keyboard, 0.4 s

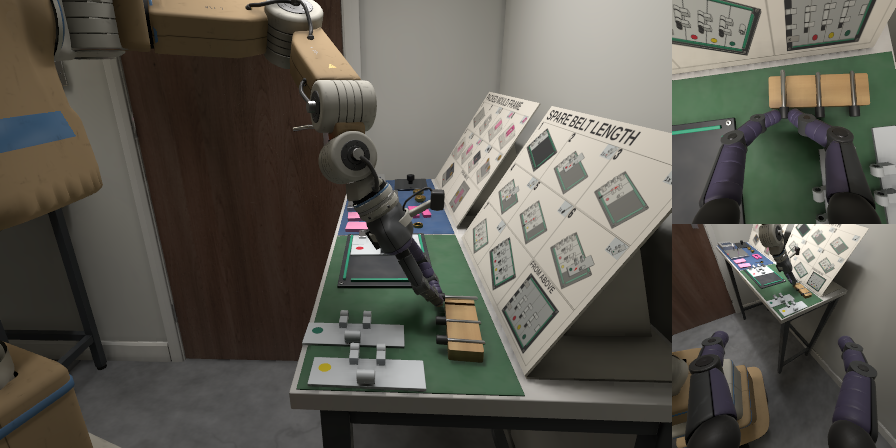R -253 105 191, 60 46 66, 75 -4 -66, 126, tips 0 -74 146, 0 74 147. L 128 315 544, 51 85 -10, -19 0 -98, 6, tips 0 12 145, 0 -11 146. Camera 347, -2 34 94, 100 6 0

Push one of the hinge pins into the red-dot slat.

L> a32 r14 w65 q1 j1 x6
